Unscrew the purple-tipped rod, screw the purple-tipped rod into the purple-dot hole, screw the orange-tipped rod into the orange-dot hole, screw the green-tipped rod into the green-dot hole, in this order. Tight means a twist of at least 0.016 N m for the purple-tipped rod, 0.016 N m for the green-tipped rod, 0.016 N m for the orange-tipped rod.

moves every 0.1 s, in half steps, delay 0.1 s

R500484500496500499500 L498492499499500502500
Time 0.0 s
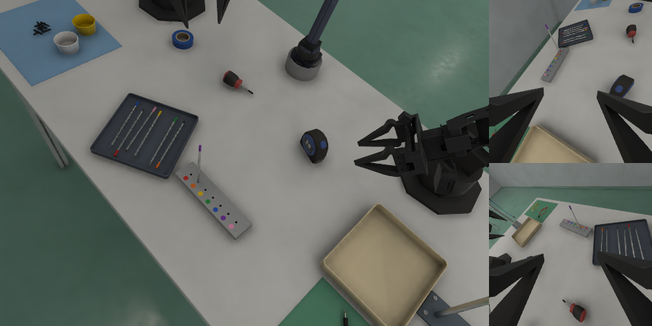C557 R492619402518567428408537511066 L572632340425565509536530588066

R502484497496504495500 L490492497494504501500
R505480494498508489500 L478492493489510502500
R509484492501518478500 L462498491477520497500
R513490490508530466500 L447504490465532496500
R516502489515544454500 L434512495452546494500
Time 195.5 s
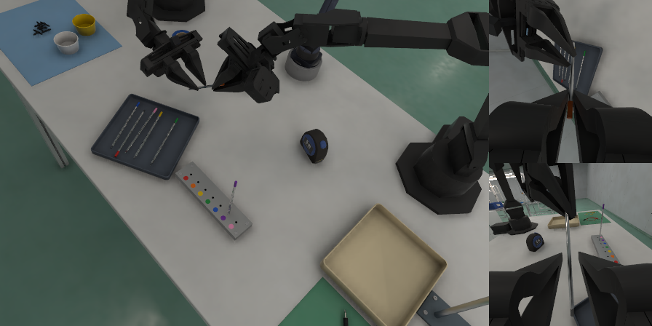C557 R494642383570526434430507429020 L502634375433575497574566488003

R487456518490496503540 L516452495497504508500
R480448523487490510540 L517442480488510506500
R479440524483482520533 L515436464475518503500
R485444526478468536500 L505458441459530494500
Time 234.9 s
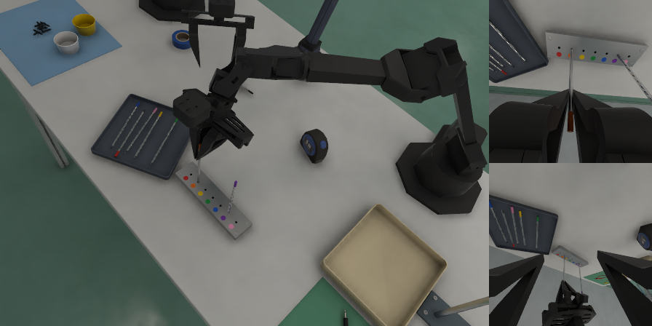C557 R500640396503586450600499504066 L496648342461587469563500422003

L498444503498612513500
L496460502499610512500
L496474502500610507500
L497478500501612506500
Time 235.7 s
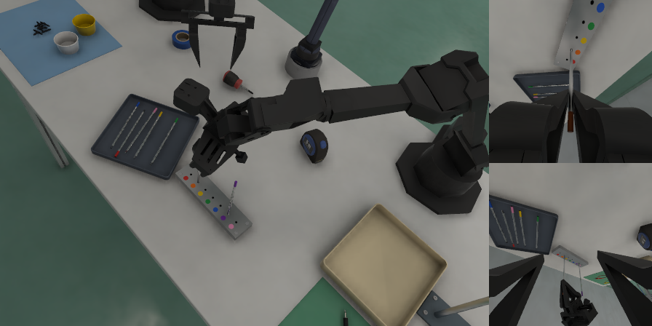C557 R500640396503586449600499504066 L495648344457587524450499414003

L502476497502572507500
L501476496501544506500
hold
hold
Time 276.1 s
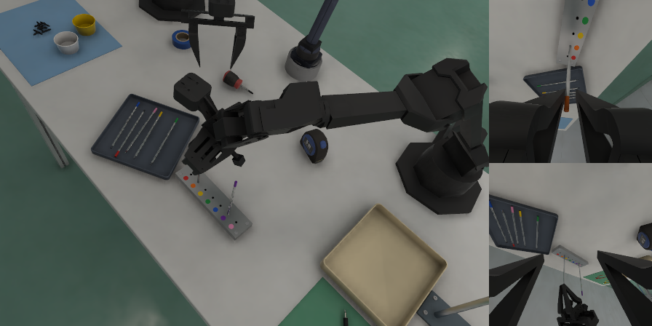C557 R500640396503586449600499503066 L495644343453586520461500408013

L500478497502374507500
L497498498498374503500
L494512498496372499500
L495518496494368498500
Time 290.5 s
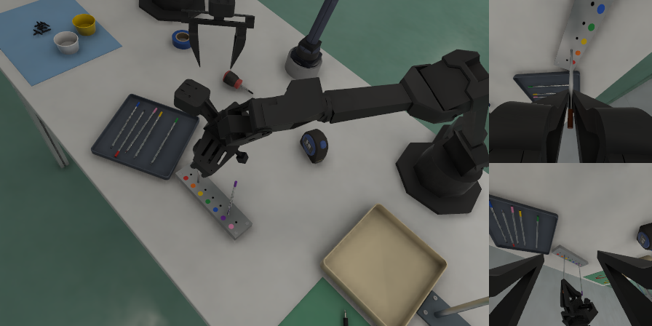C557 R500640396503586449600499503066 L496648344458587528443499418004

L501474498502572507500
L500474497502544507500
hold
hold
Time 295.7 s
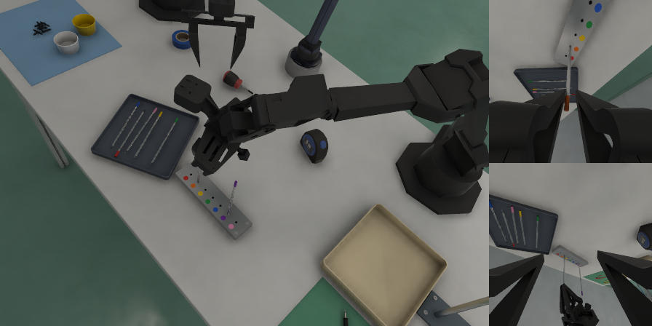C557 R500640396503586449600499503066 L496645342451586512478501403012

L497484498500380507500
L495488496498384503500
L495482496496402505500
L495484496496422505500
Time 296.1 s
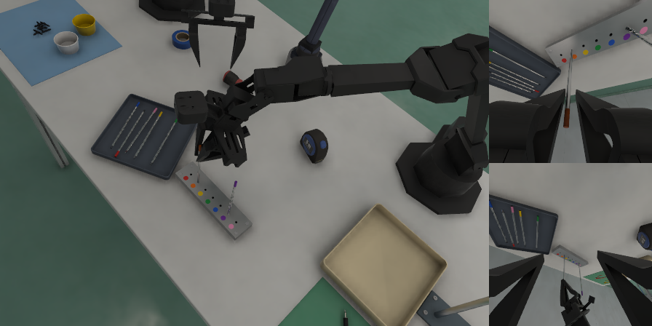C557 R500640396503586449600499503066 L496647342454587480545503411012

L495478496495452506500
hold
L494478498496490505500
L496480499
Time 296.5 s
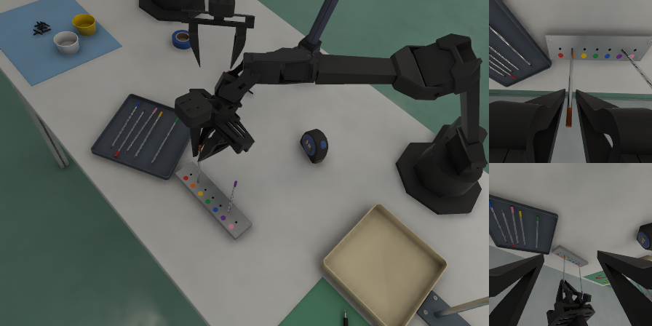C557 R500640396503586449600499503066 L496648341461586467567502426012

hold
L497478500499504504487
L498462499498518506500
L500448500498540509500
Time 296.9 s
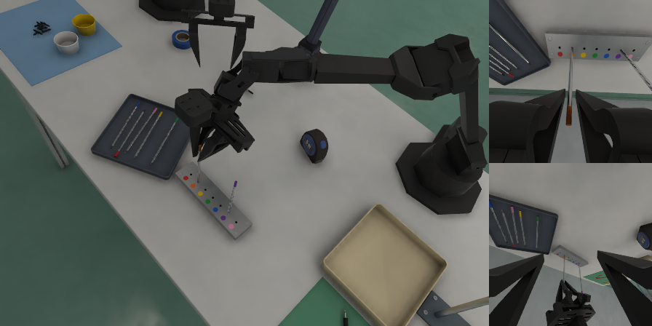C557 R500640396503586449600499503066 L496648341461586466568502426010

L503442500498572509500
L502444501498598509500
L499460502497614508500
L497476500498618506500
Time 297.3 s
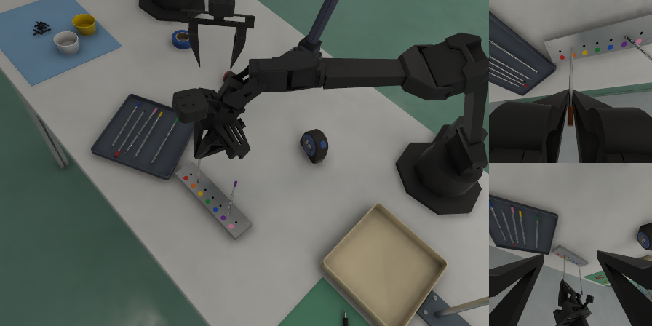C557 R500640396503586449600499503066 L495648342453586480540500408003

L500478500499620504500
L500478500501622506500
L502478501502624504500
L503476500502624504500
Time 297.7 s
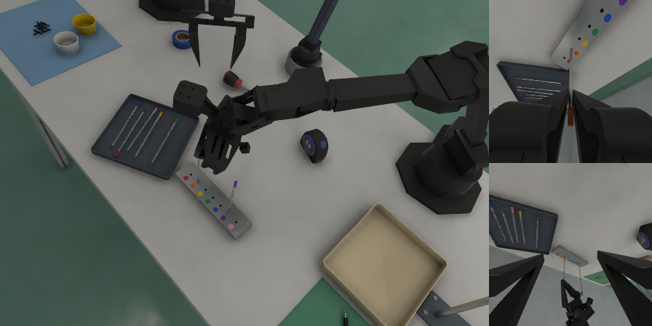C557 R500640396503586449600499503066 L495648344451586512473498404003

L504476498501606506500
L504476495501584506500
L503476492501552506500
hold
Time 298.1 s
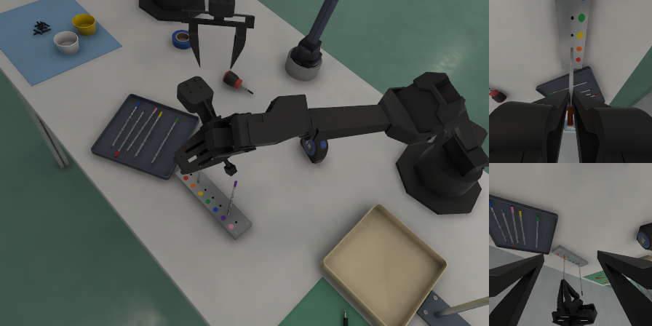C557 R500640396503586449600499503066 L496648345470586540419500441003

hold
L500440493499488512510
L501412496497466518509
L498400496497430518500
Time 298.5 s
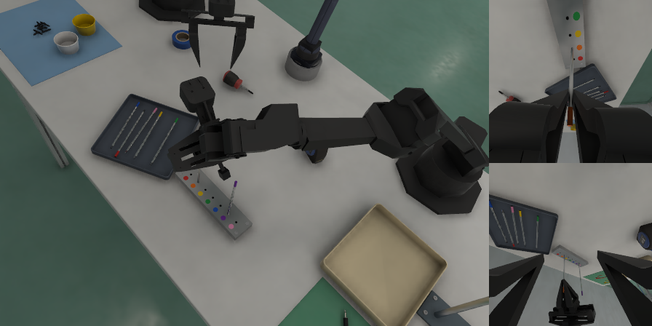C557 R500640396503586449600499503066 L496649345473586543417501445012

L497396498498400519500
L496424499501380516500
L498454496502372511500
L498470496503374510500
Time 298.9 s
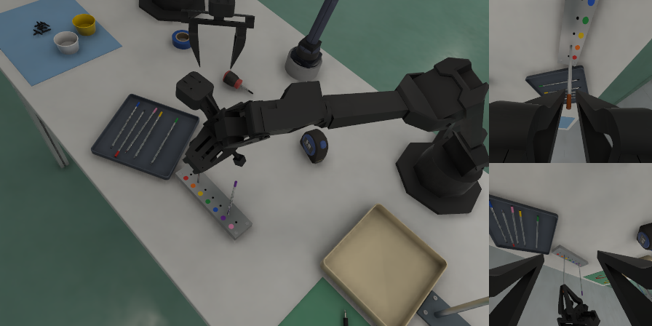C557 R500640396503586449600499503066 L496644344455586526450500413012

L498476496501378508500
L496486495500382507500
L495492494498388503500
L494484495496406505500
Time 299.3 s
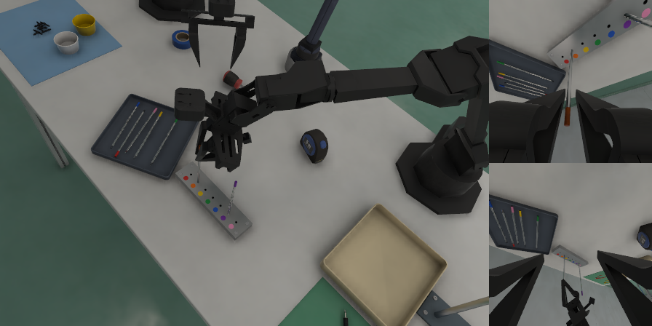C557 R500640396503586449600499503066 L496647342451587489527503404012

L495484496496426505500
L497478498495454506500
hold
L496478499
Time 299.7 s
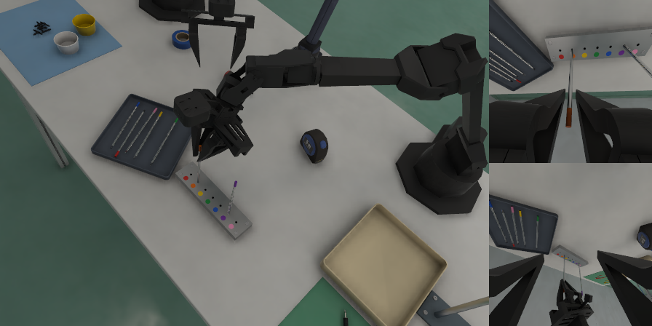C557 R500640396503586449600499503066 L496648342459586471561502421012

hold
L494478501499502504487
L496462499500516507500
L494446498498536509500
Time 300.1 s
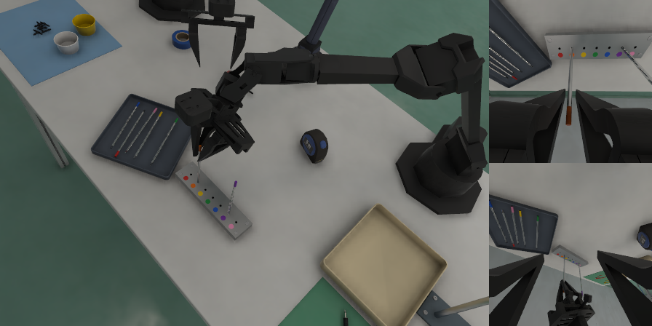C557 R500640396503586449600499503066 L496647341459586469564502423009

L494442498498568509500
L494444501497594510500
L493460500498610509500
L493476500500616507500
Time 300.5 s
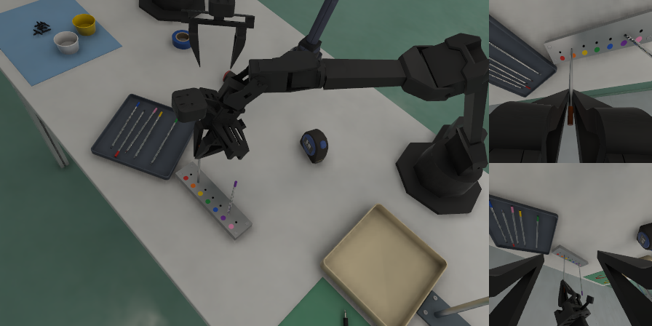C557 R500640396503586449600499503066 L495647342454587482537500407003

L494478501500618507500
L494480501501620506500
L497478500502622507500
L500478500502620507500
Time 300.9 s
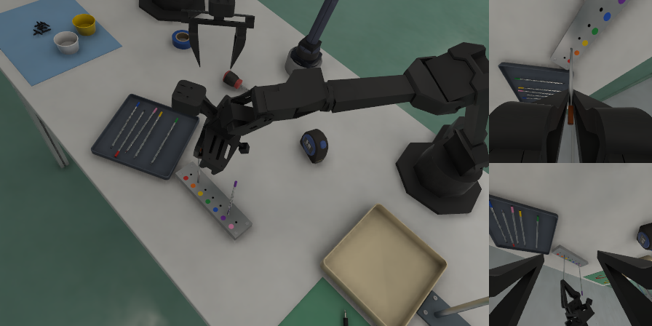C557 R500640396503586449600499503066 L495648344452587514471499404004

L502478497502604507500
L505478494502580507500
L504478491501548506500
L501478488500524507500
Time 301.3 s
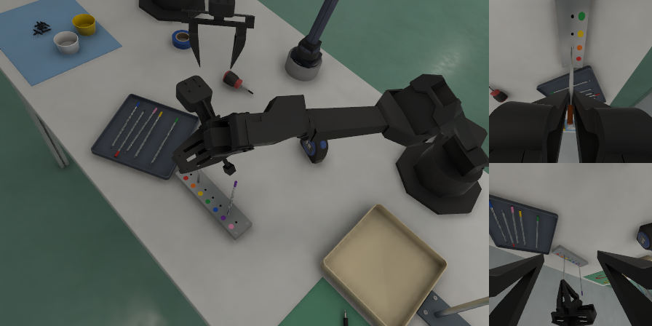C557 R500640396503586449600499503066 L496648345470586541419500441003

hold
hold
L500478487499500504510
L500478487499500504509
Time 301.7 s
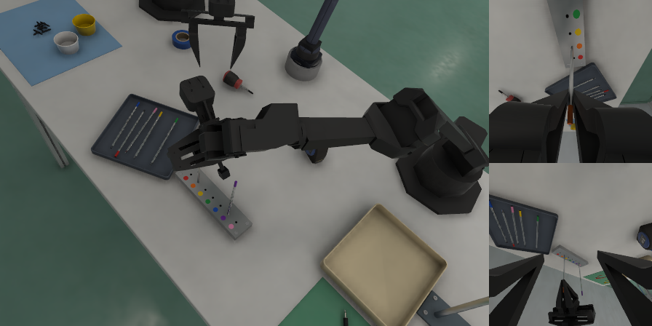C557 R500640396503586449600499503066 L496648346472586543415500447003

hold
hold
hold
hold
R498490489496492505464 L498482499499500504540
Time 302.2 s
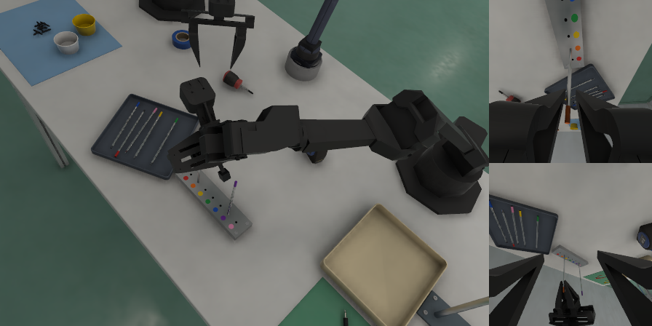C557 R500640396503586449600499503066 L496647344472586543415499447012

R494498481496482512500 L498482499499500504540
R488508476497466523500 L498482499499500504540
R482516471497452533500 L498482499499500504540
R474520468499436544500 L498482499499500504535
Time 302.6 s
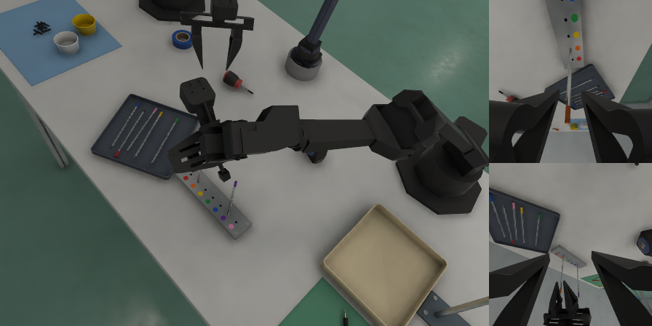C557 R499642395502587450599505512047 L496647344472586543415499447031

R469524464499424552500
R467526460501416556500
R467526460501412556500
R467524460503412555500
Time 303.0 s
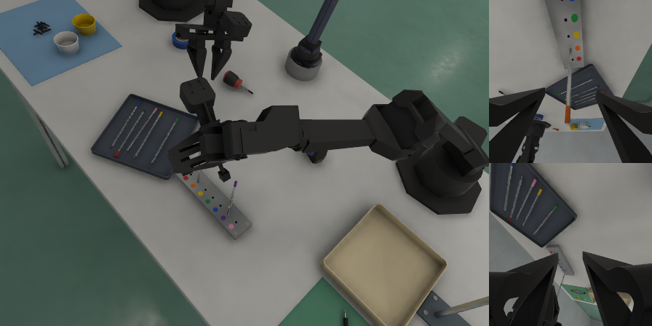C557 R495647392498588452582529549030 L496647344472586543415499447066

R467520460503412555500
R465520461505412554500
R463520459505410554500 L500476497
R463522459506410552500 L506454492498500509500
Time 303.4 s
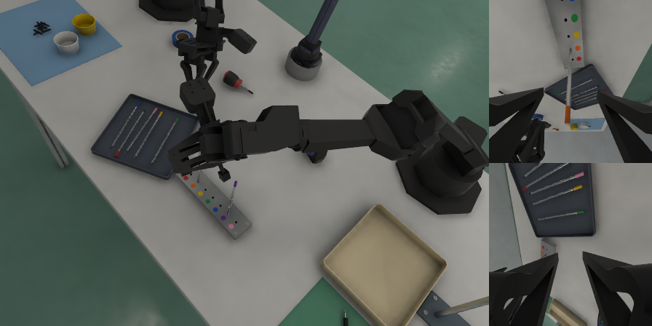C557 R489653387494589454529545584030 L496647344472586543415499447066

R463524459507410553500 L515430484496498512500
R463524459507410553500 L525412471494498515500
R462526461509410552500 L529384462490496520500
R462524461510410550500 L531370479485490526500
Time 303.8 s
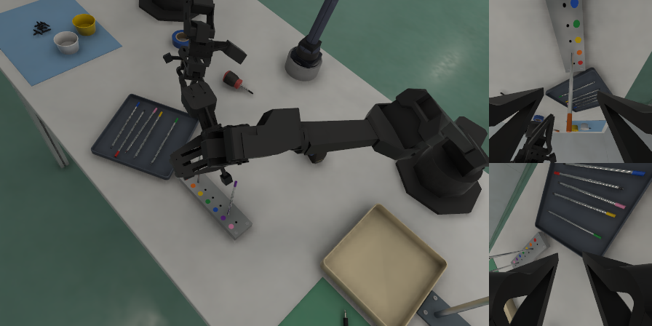C557 R485658383491589456478541588030 L498648343473586543415500447066

R462524461511410551500 L533366510481486528500
R461520463511414548500 L531364559476480535500
R462518464511418546500 L533366603473478542500
R467512467509430537500 L531372634474478548500
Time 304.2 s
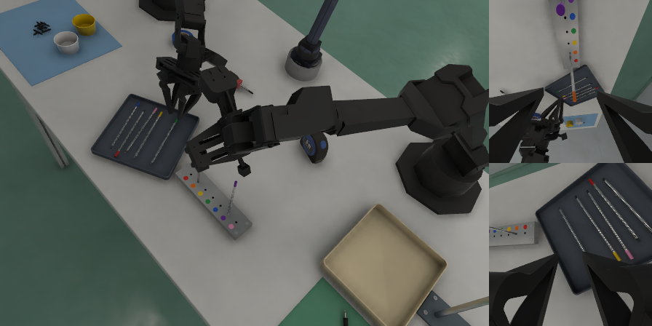C557 R478665378488590458424518562030 L503635343461586532421487440066

R473504469507444530500 L532380647476480555500
R482496474503464520500 L530392643482486554500
R490490480500480510500 L528404632486492552500
L523420603492498544500
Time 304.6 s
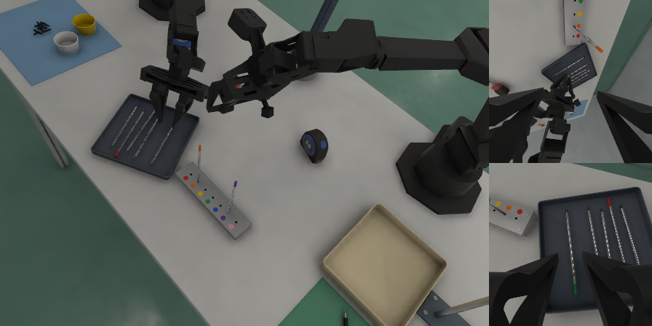C557 R475668375486590460407502537030 L506624364440579517433463435066

R497486488496496502500 L517436573495500534500
L511450541
L507458520
L502466507
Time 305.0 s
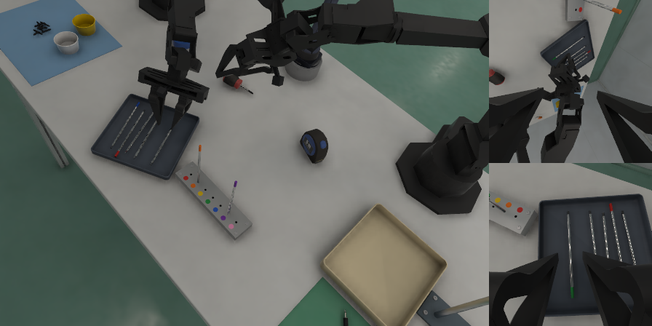C557 R474668375486590459406500534030 L508621375431571514439453436066

L497470500
L498470499501500508500
hold
hold
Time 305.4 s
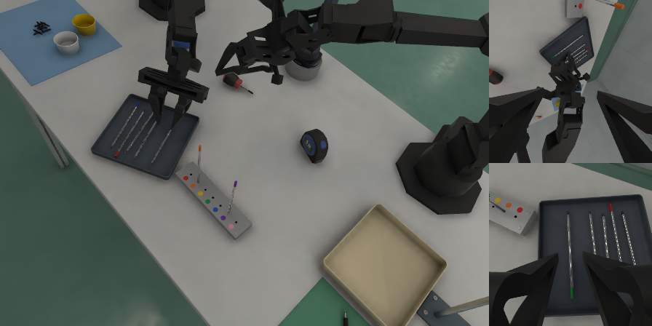C557 R474668375485590459406500534030 L507621376430570514439452436066

R500492487496500499488
R499500482
R497506475497500498500
R494512468
R492516464
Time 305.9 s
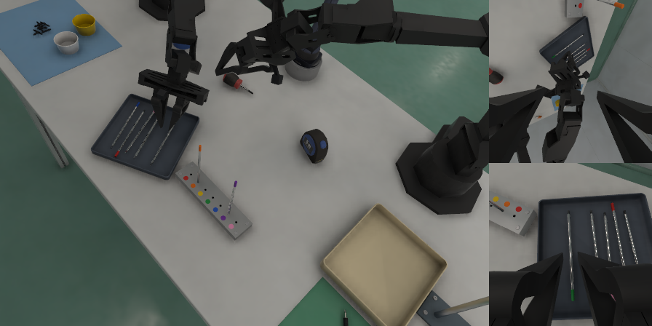C557 R474669374486590460406500534018 L507621376430570514439452436066

R489518462
R491516463
R490512467
R491516478
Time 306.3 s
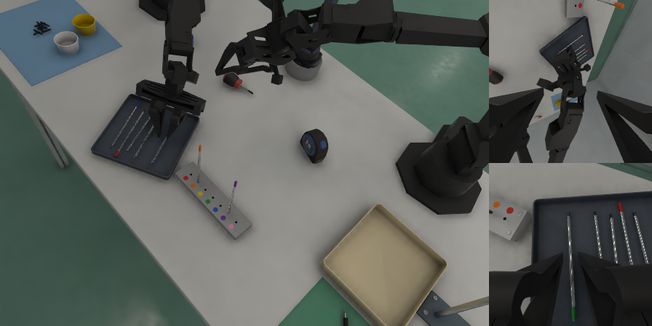C557 R473675370486591460406501534018 L507621376430570514439452436066

R492518487497500500500
R494516491
R498512493
R498510496
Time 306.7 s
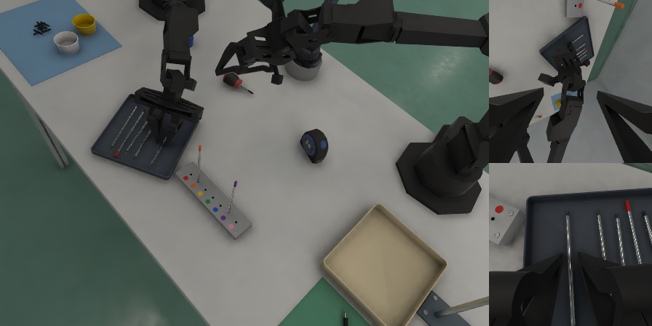C557 R472677368486590460406501534018 L507621376430570514439452436066

R498512499
R498512499500500500500
R499512502
hold
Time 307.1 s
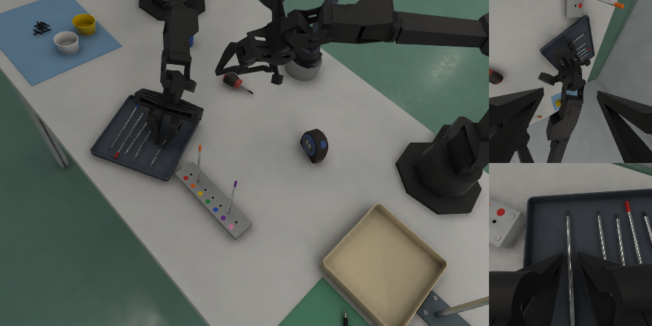C557 R472678367486590458406501534018 L507621376430570514439452436066

hold
R498512503503500500482
hold
hold
hold
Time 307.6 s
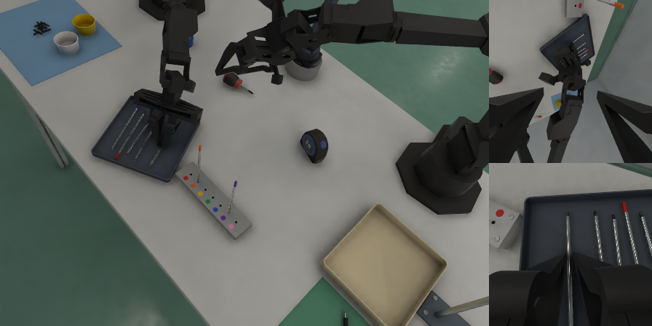C557 R472677367486590458406501534004 L507621376430570514439452436066

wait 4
R504474495496500499500
R505440486490502497500
R506416485489504494500
R508396486489508492500
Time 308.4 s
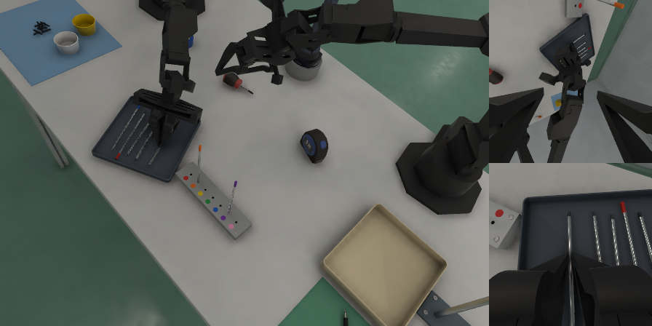C557 R472678367486590459406501534004 L507621376430570514439452436066

R514380485490516483500
R518378489495528474500
R524404495506542459500
R529430502514556448500
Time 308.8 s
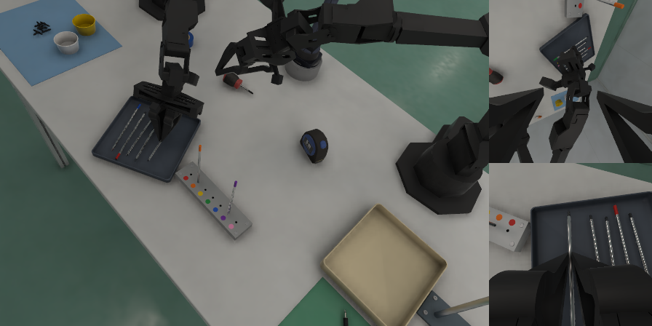C557 R474670368490592463410507543004 L507621376430570514439452436066

R533436503520564437500
R538436503522566431500
R542438504526564427500
R546434505526562422500
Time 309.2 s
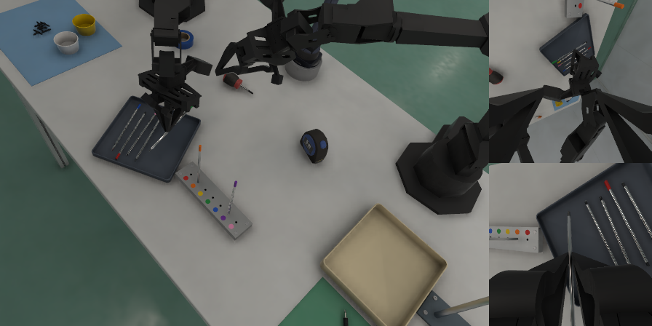C557 R479663370510596475436525572004 L507621376430570514439452436066

R549428505529558419500
R549422505529554419500
R543422503527544425500
R536426502524536435500
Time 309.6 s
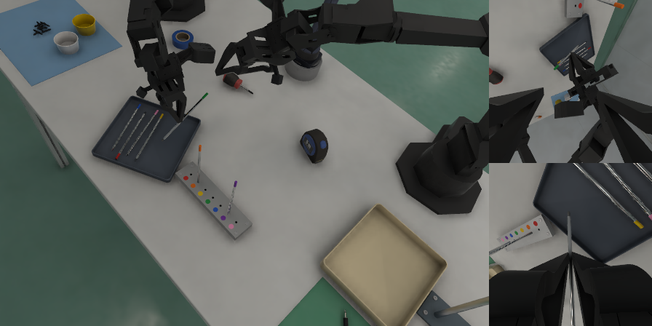C557 R486656371538591482470530590004 L507621376430570514439452436066

R526440502519524449500
R519456502513516462500
R510470500505510476500
R505478496
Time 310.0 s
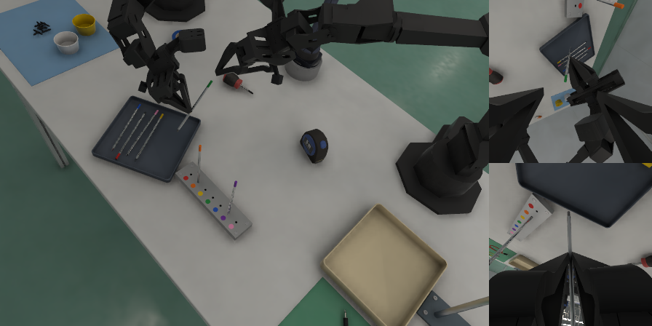C557 R491648373561578486494523597004 L507621376430570514439452436066

hold
hold
hold
L491480498501500506460
